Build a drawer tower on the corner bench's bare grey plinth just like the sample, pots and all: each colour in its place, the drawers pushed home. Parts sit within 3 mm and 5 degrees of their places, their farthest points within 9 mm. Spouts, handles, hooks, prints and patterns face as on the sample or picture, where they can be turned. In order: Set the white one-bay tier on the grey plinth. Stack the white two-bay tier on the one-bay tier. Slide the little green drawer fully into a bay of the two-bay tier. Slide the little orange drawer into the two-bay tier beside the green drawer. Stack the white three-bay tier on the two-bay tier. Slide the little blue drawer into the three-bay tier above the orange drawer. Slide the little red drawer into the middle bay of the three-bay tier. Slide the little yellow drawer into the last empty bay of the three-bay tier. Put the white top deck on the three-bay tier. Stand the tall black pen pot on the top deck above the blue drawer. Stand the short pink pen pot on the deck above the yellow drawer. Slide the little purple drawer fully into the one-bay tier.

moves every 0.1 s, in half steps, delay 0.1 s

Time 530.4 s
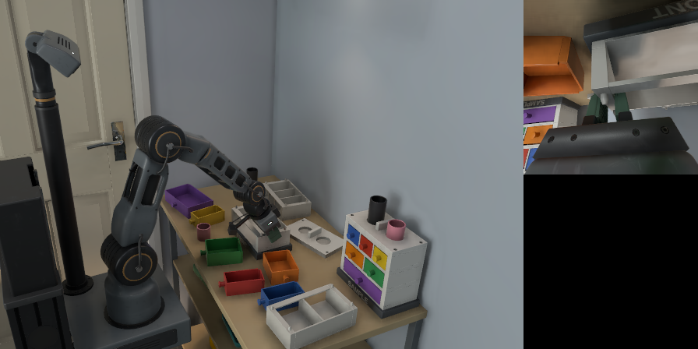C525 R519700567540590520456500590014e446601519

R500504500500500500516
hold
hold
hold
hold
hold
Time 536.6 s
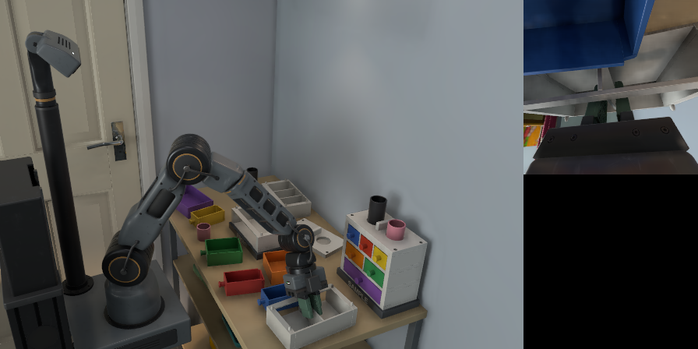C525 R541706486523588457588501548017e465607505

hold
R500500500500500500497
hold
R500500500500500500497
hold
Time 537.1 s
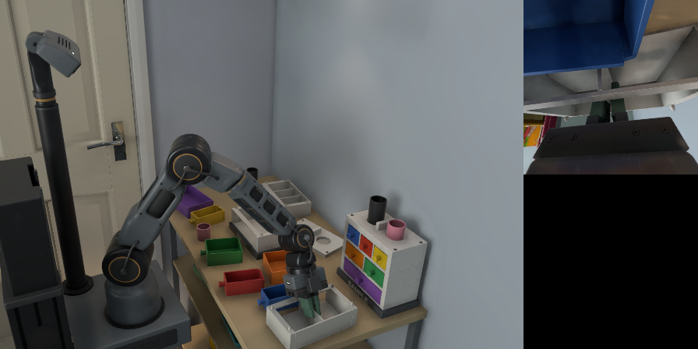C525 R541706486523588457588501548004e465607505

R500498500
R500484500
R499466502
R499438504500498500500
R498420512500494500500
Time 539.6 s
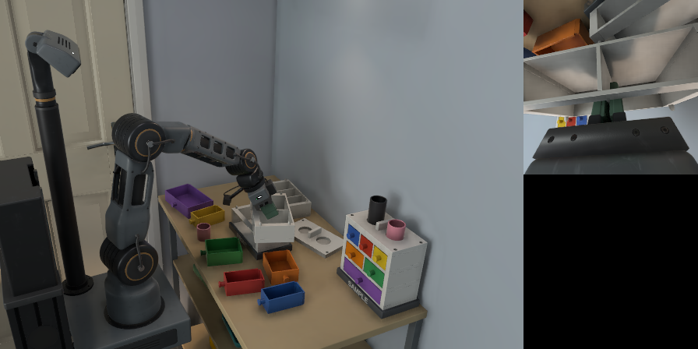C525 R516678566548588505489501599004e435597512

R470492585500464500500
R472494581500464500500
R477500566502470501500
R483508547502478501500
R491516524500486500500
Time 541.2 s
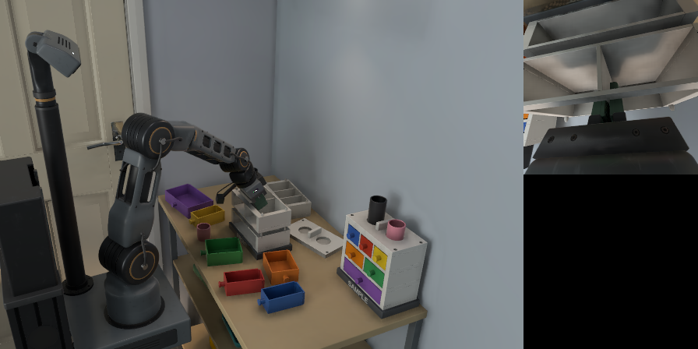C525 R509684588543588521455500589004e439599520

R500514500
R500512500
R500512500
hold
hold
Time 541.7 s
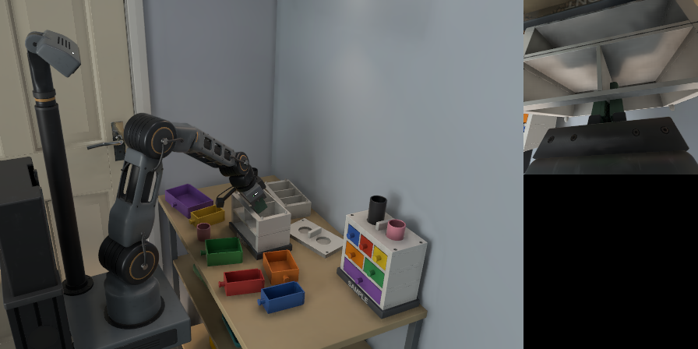C525 R508687588543588521455500589004e439600521

R503504499500500500516
hold
hold
hold
hold
hold
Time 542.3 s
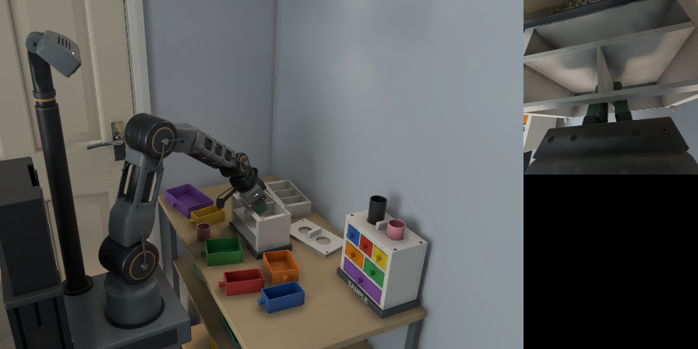C525 R509687588543588521455500589018e440600521

R498498499
R500488500
R500474500
R498456499
R493444497
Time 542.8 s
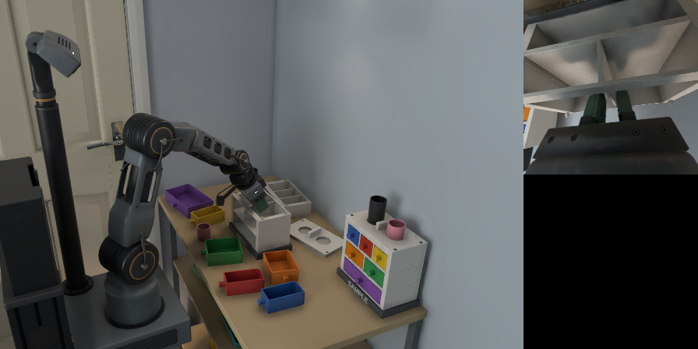C525 R509684588543588521455500589020e439600521

R478444490
R466452483
R465466480
R473478486
R488490493
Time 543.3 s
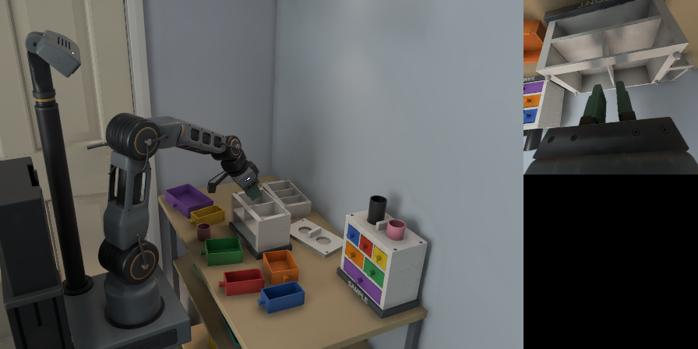C525 R502672584543588522455500589020e432597512

hold
R500500500
hold
R498502499500500500504
R488508493500502500500
R473518486499506502500
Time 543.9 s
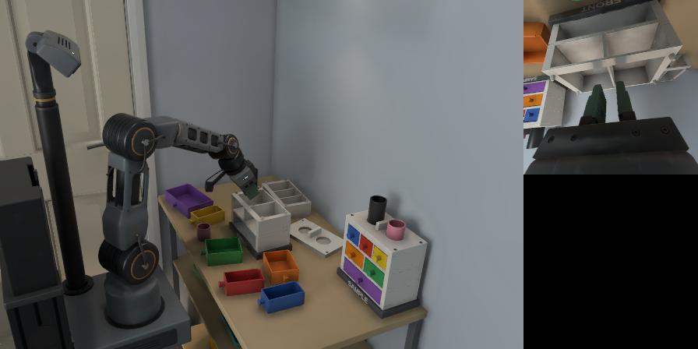C525 R501671584543588521455500590020e430597511

R450532475499512504500
R430546465498518506500
R415556458498522506500
R412558455497522507500
R414556455497520507500
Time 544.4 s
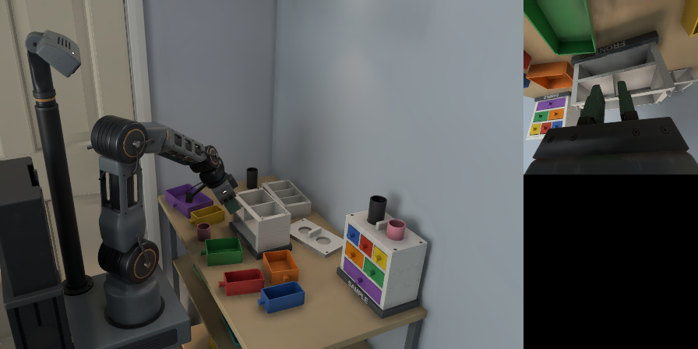C525 R484682576543589514468500595024e426596505

R421552460497520507500
R439542469498516506500
R459528478499510504500
R479514488
hold
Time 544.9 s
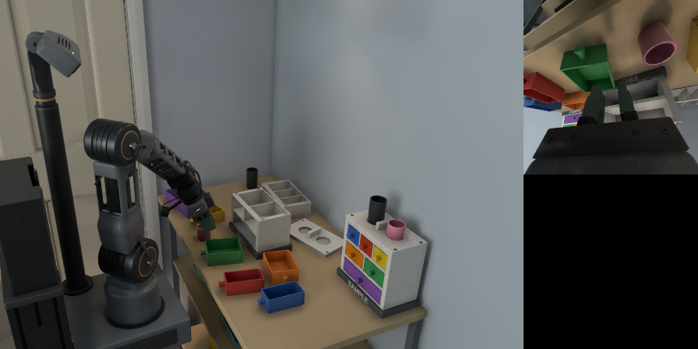C525 R468692568540591507481501598024e423596500

hold
hold
hold
R507510503
R514520503
R518532504
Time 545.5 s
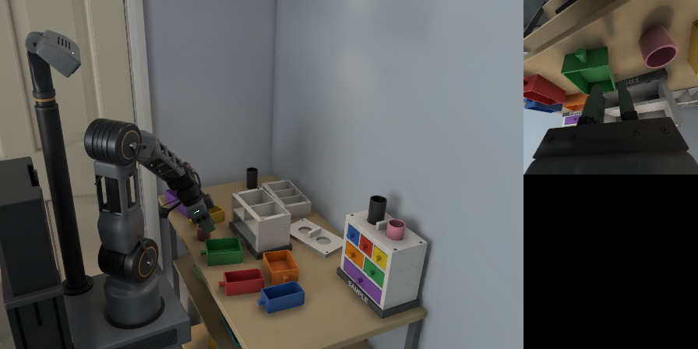C525 R469694568540591507481501598024e423596501

R518538503
R512542502
R506538502502502501495
R502532501
R500526500500500500500
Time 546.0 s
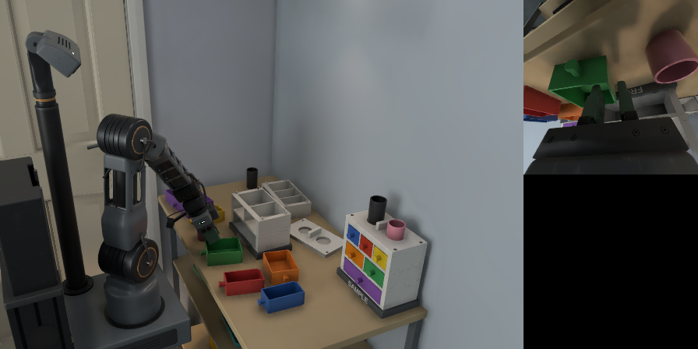C525 R472703568540591507482500598024e427597510

R498516499
R498506499500500500495
hold
R500500500500500500496
hold
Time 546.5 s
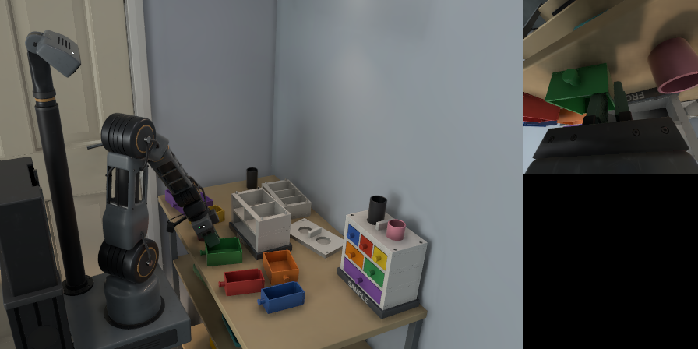C525 R472706568540591507482500598010e429597513

R500500500500500500497
hold
R500498500500500500497
hold
hold
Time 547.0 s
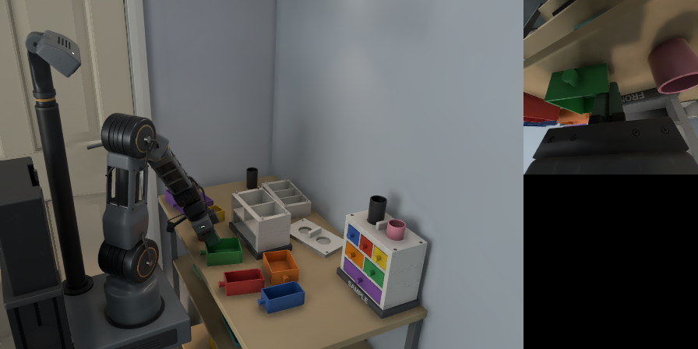C525 R472706568540591507482500598003e429597513

R502486501500500500505
R503472499
R503458499500496500500
R502450501500492500500
R503446503500484500500
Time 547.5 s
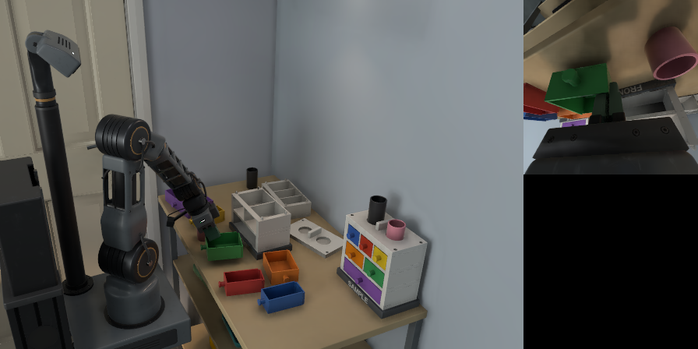C525 R472700568539592508480500598003e427596509

R507448503500476500500
R509450503500472500500
R509452503500472500500
R506462502498478499500
R504476501498486499500
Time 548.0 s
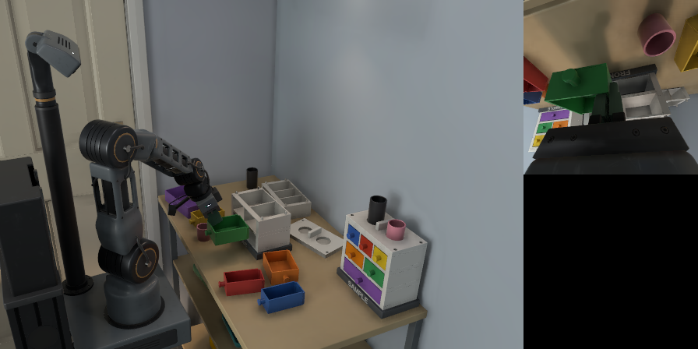C525 R474687569536592517460500591003e422596498

R502488501
R502496501500498500500
hold
hold
R509500505
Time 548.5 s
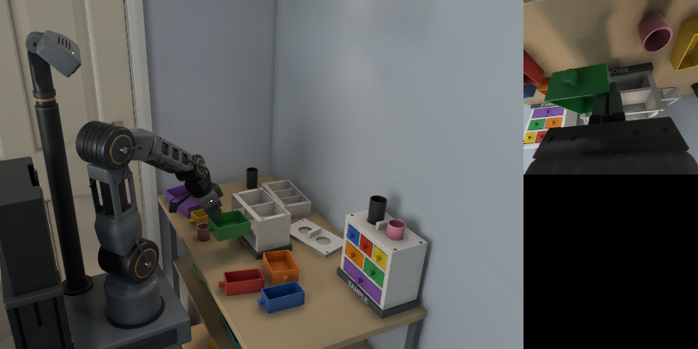C525 R474685569536592518456500590003e420597496

R518500509
R522502510
R522502510501498498500
R524502511
R525502514
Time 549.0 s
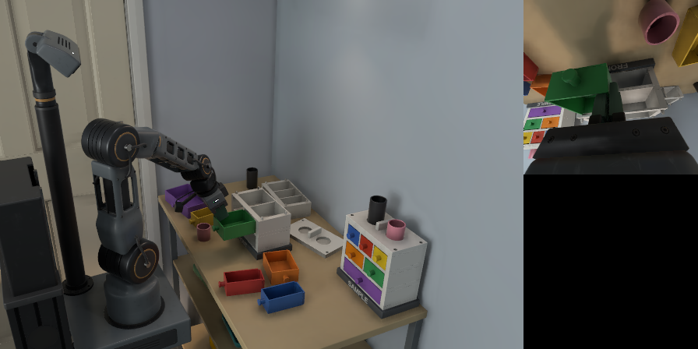C525 R479685572536592518455500589003e422596500

R529502515
R532500516
R534502517
R534500517
R530502516
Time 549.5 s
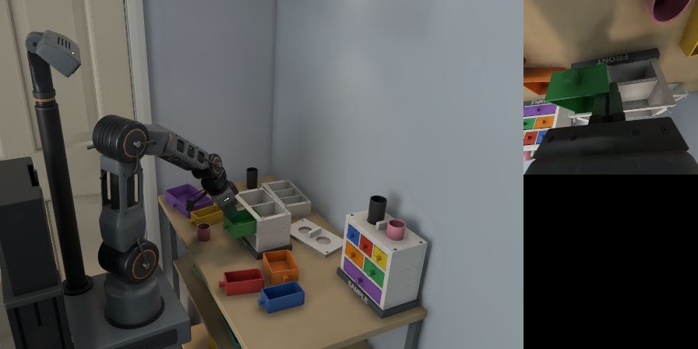C525 R487686575536592518455500589003e426596506

R525502514
R516500508
hold
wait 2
R500500500500500500522
hold
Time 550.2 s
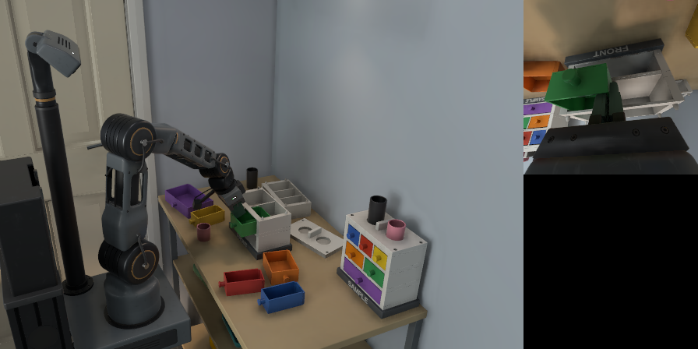C525 R491686578536591518455500589003e429597510

hold
hold
hold
hold
R498492499
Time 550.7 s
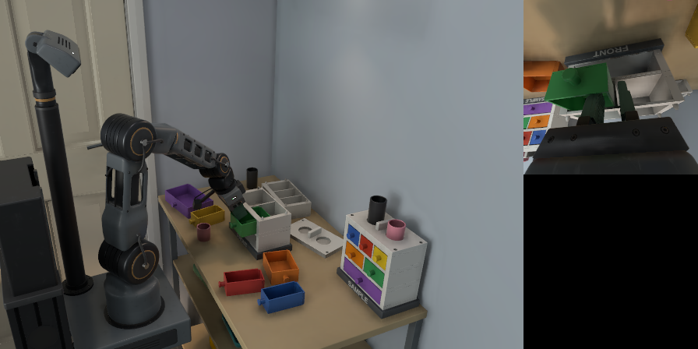C525 R491686578536591518455500589025e429597510

R494478498
R493466497
R491464495
R491472490
R489488483
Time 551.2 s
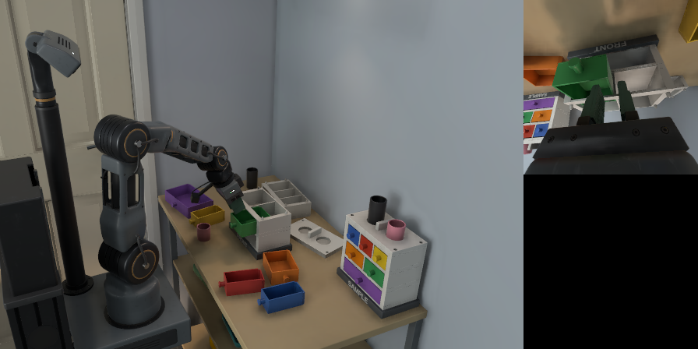C525 R490679577536591518455500589025e427596507

R484504468501500496500
R476512450505500493500
R470514442505500493500
R473516445502500494500
R481526459501500496500
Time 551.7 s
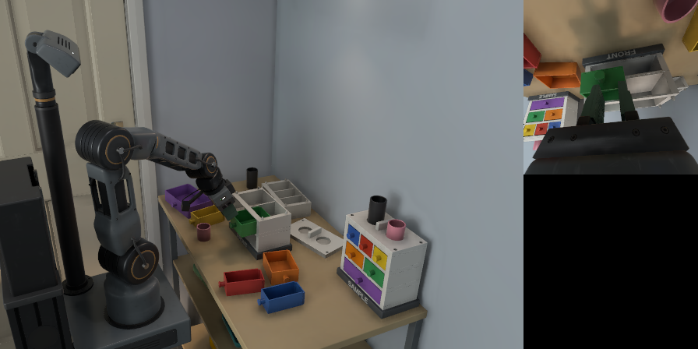C525 R484681566540589521455500589025e420597497

R489540477
R496546492
R500540500
R506524502
R515506506
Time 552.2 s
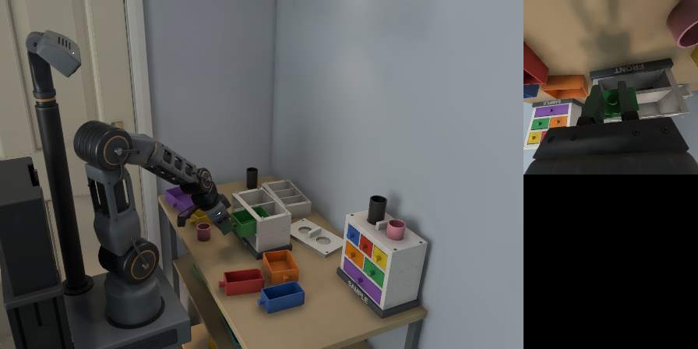C525 R482690562541589521455500589025e419597496

R524494511
R527490514
R529492515501500498495
R530496516
R530498516
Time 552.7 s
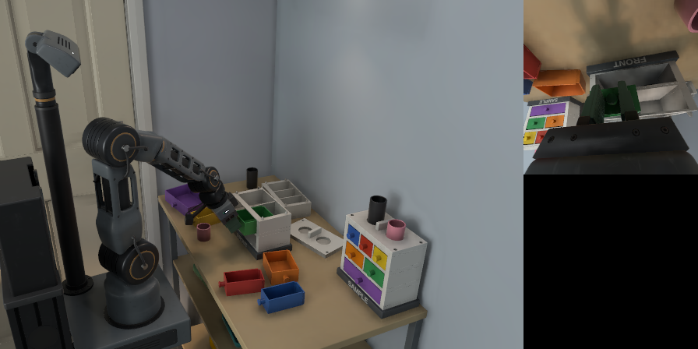C525 R488689565541589521455500589025e422596501

R530500516
R529500515500500500495
R523500513
R518500509500500500495
R516500508
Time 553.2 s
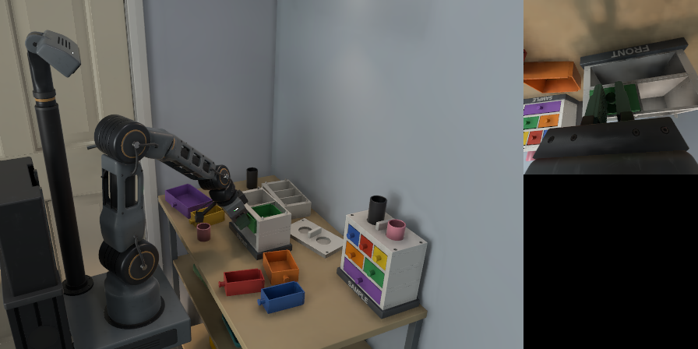C525 R495689569541589521455500589016e427596506

R512500507500500500504
hold
hold
R502500501
R494498498
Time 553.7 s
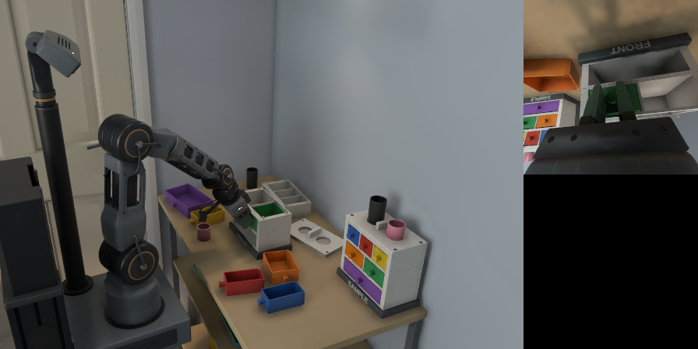C525 R497689569541589521455500589020e429596508

R482496491
R471494485
R468494482
R477494487
R488496493
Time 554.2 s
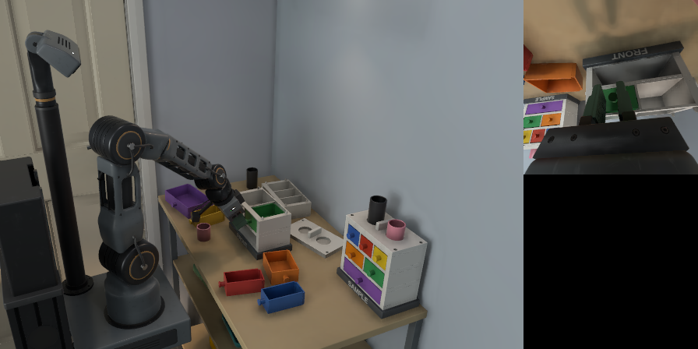C525 R491688567541589521455500589020e425596504

hold
hold
hold
R496502492500496500504
R494502483500490500500
R488502470499480502500
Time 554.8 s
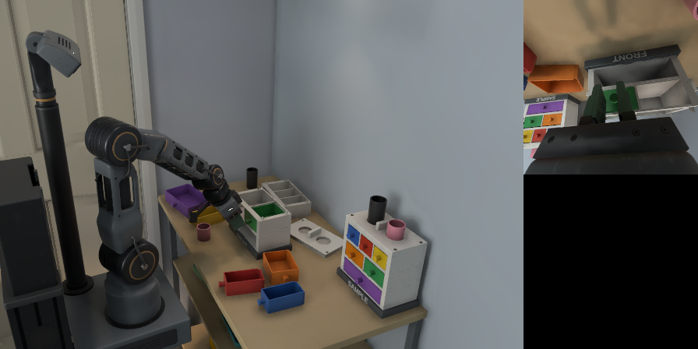C525 R490688565541589522453500588020e423596502

R487502461499474502500
R493504455497468501500
R502504456497466501500
R513506460497464503500
R521504465497464503500
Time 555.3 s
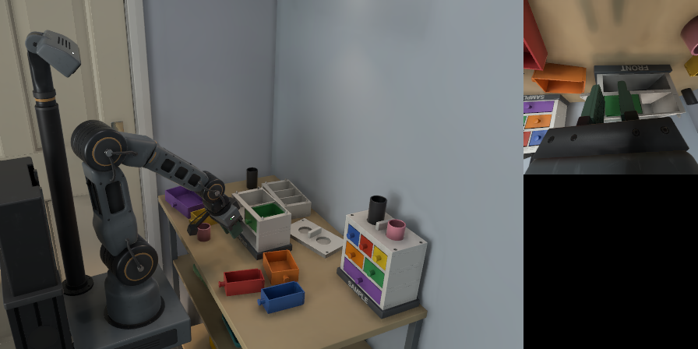C525 R488688555533590530432500574024e416597497

R535504470497462501500
R544504474497462501500
R554506475497464501500
R559506479497464501500
R559506479498464499500
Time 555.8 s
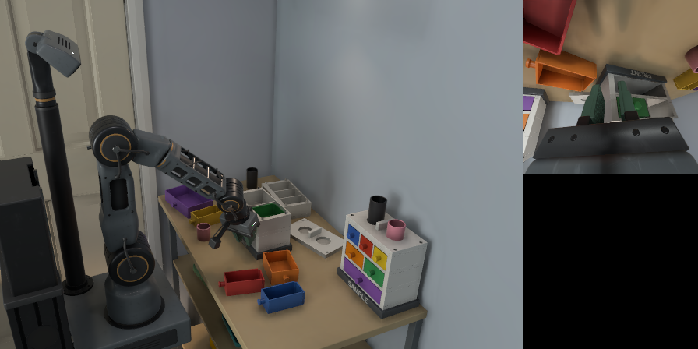C525 R499690548520591537413499548024e423596502

R559504479498464499500
R560504477497464501500
R562506478496464500500
R561506480496464499500
R559504479496464499500
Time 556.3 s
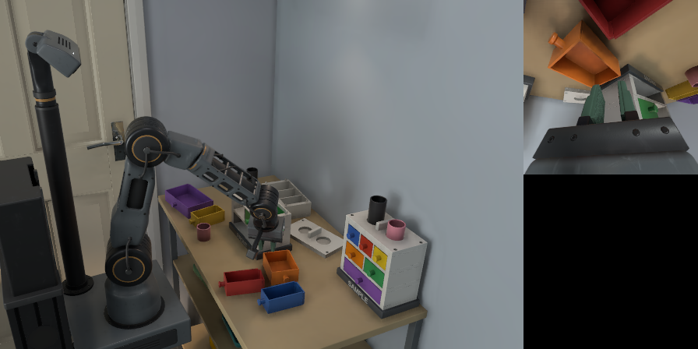C525 R515691542506592540402499518024e440598507

R560504477498464499500
R560506477498466499500
R556506480498466499500
R552504481496470499500
R540502485498478499500
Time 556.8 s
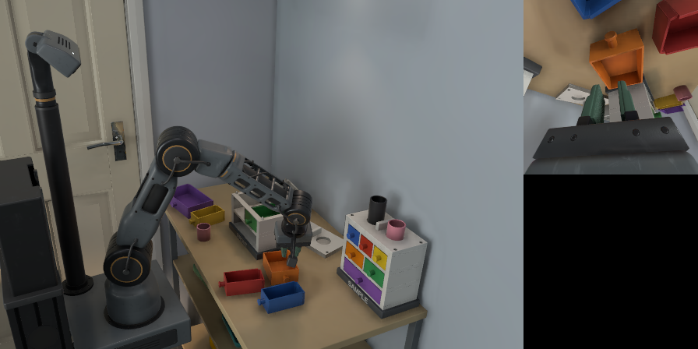C525 R530692536494592538401499486024e458604508

R525502490498486499500
R512502496
R504500500500498500500
hold
hold
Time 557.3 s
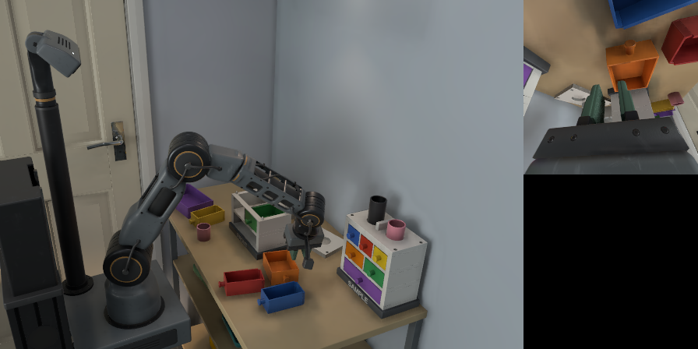C525 R534693535490593537403499477024e464607508

R497510507
R497520514
R496534518
R496540516
R498540512
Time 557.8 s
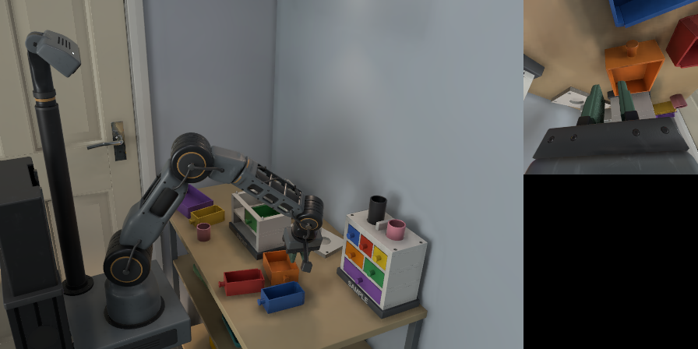C525 R534698537490593537403499477024e465608509

R498536506500500500495
R499532502
R500526500
R500516500
hold
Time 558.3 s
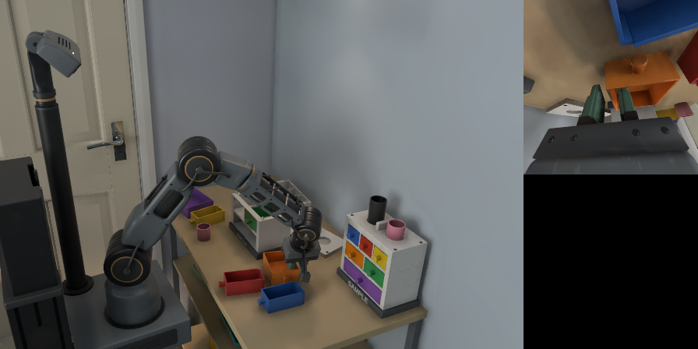C525 R533706538490593537403499477020e469611510

R500500500500500500495
hold
R500500500500500500496
hold
R500500500500500500497
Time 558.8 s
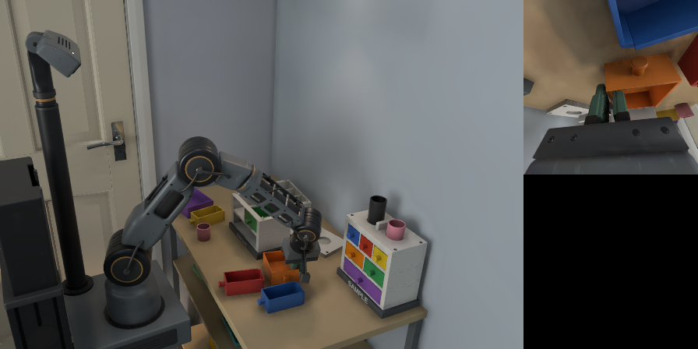C525 R533706538490593537403499477010e469611510

hold
R500500500500500500497
R500496500
R500484500
R500468500
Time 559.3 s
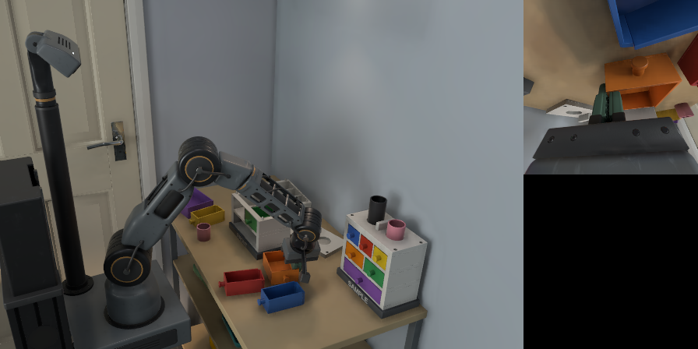C525 R533706538490593537403499477002e469611510

R496442499500502500500
R490424498500504500505
R474424495500512500500
R458442493500518500500
R439466492500528500500
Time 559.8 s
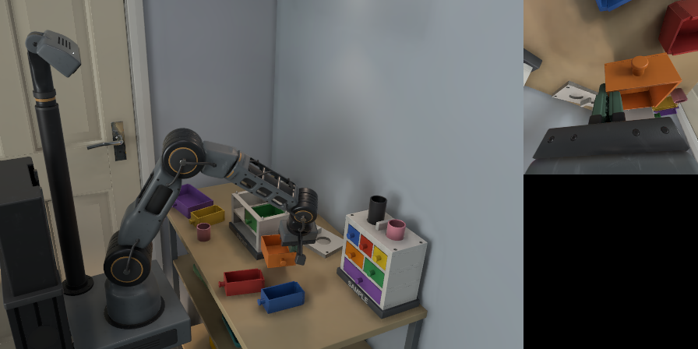C525 R530690538493593537401499483002e461605509

R427486490499532502500
R419496487499534502500
R421498490500536500500
R421498494500536500500
R423498499501536503500
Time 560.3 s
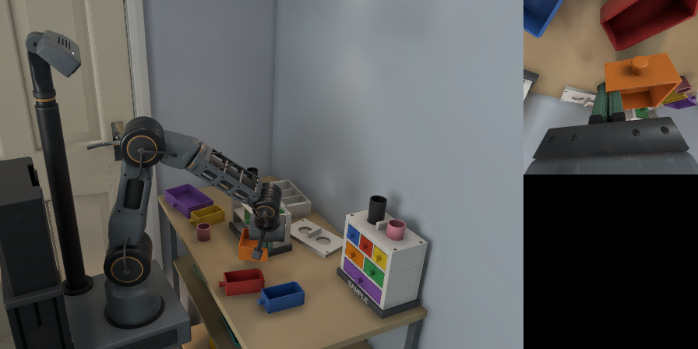C525 R511687535505593537401500513003e439598505

R429498508501536503500
R432496517500536500500
R436496529500534500500
R439496537500534500500
R443496545499536502500
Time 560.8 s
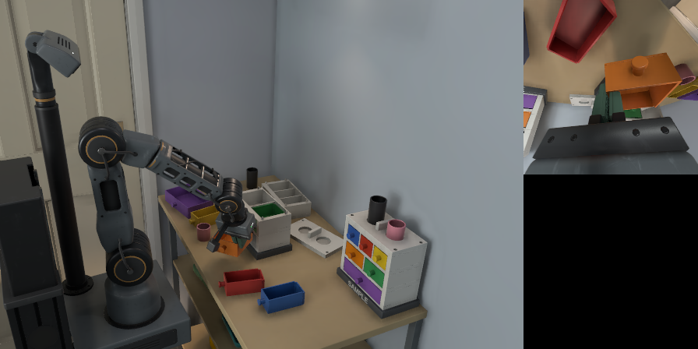C525 R492686540516593534410500544003e417597501

R444496552502536501500
R446496559502536501500
R449494562502538501500
R450494565501538503500
R450494565501536503500
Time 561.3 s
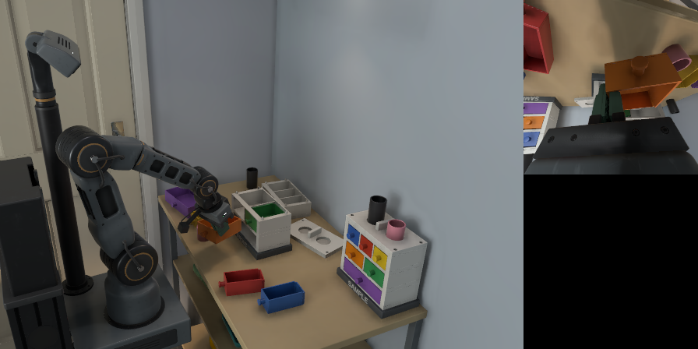C525 R479685554527593526429500570003e410598491

R455496562500534500500
R464498557500534500500
R482498549502528501500
R499498538501520503500
R516498525501512503500
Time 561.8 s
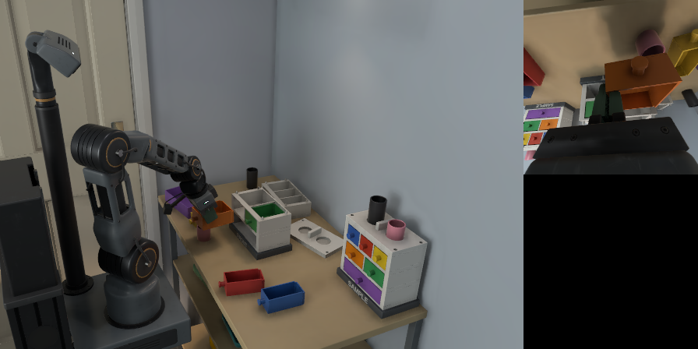C525 R470685568533593518451500587003e419597493

R524500515500506500500
R519500507
R507500503
hold
hold
R509500503
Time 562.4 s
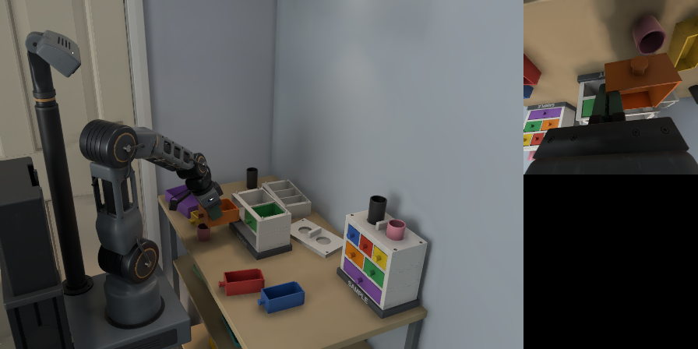C525 R474685571533593517454500589003e422596498

R516500508
R522500510
R521500512
R523502513
R525502514
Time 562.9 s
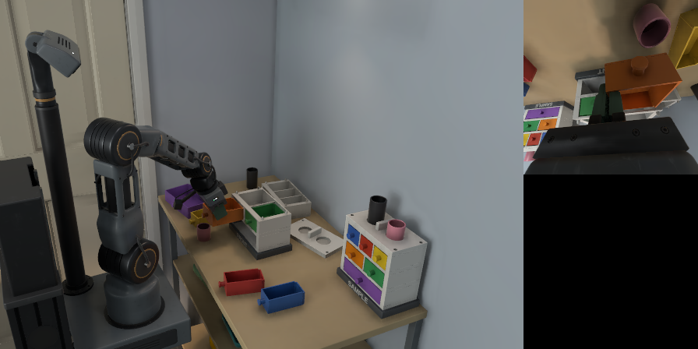C525 R478685573533593517454500589003e423596502

R529500515
R532500516503502499500
R534502517
R534502517
R530502516
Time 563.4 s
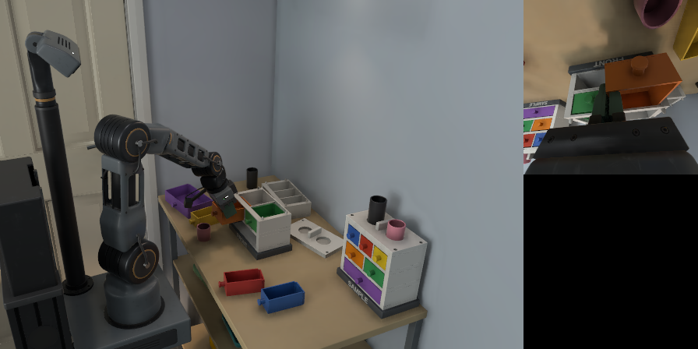C525 R485685577533593517455500589003e427596508

R527500514
R516500508
hold
hold
hold
